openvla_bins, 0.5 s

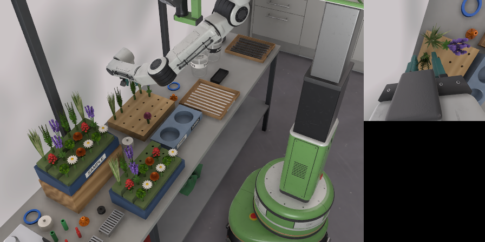R -257 -199 2059, 5 44 90, 100 -2 -5, 37. Base. Camera 2192, -5 -71 -70

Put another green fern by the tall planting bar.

128 128 128 128 128 128 80 128 128 128
